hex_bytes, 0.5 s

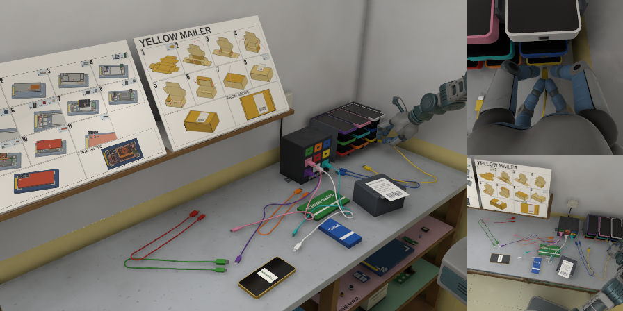R 584 796 1616, -39 76 52, 89 46 -2, 17, tips 0 -26 157, 26 0 157, 0 10 156, -9 0 156. Base. Camera 854, -1 47 88, 100 1 0

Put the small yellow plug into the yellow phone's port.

8267E3821800800800FDB800800800800800800800800800800800800800800800
